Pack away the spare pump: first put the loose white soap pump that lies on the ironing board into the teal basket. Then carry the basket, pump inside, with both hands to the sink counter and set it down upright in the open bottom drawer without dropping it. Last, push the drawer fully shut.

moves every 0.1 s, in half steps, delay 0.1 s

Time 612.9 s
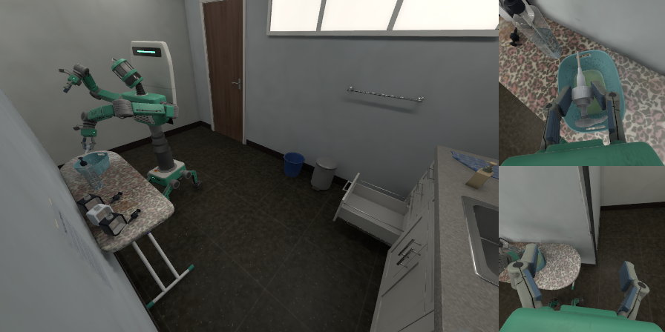C535 R144586622467558426428536560116e133612716 L222662528505579439400501493032e300595543

R509504491 L501584498520500504500
R514510483502496501484 L504580497519500503500
R520522472501494503500 L504572500518500501500
R526530462501490503487 L503562504518500501500
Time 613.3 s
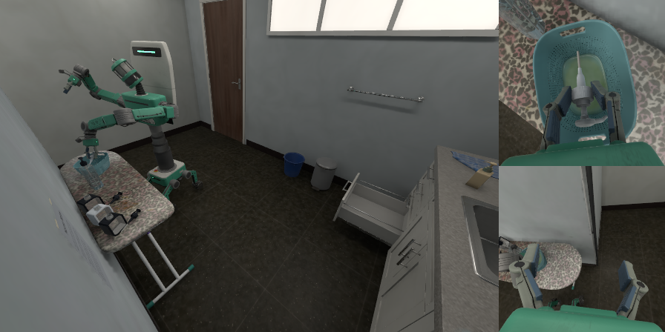C535 R146588620469559425427536559106e133611715 L221681527503588452400500493032e300607540

R532540451502488501500 L501552510520500502500
R537546442503486502493 L502542513521500503500
R538550439503484504500 L502536513523500504500
R539548442503484504500 L502530508521500503500
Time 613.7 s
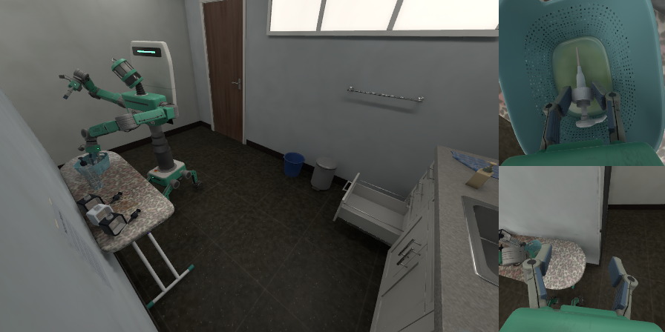C535 R151596610474559424422534553085e132609713 L221693529502594466400500493032e301616539

R530536457502488501500 L503520506516500500500
R519520474 L502510505509500500500
R510506490499496502500 L502502505504500500500
R505500498499498502500
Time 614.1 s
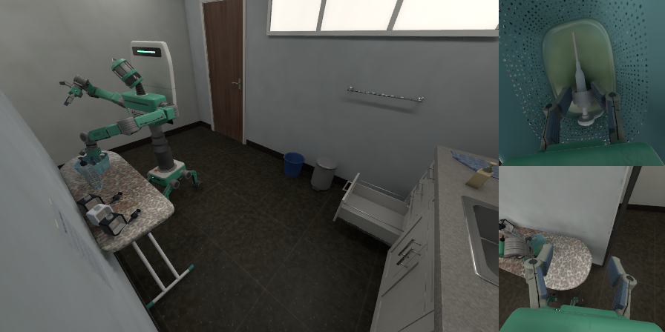C535 R157605600479560423418532547086e131606708 L221698530502597477400500493032e302620538

hold
hold
L503498499
hold
R503494502
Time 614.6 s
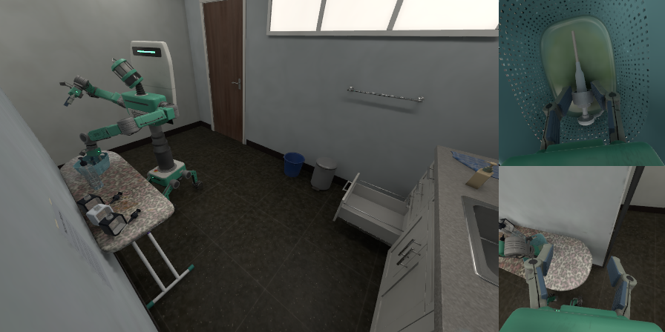C535 R157605599480560423417531546086e131607708 L221698530502597478400500493032e302621538

R506492501
R506492501
hold
hold
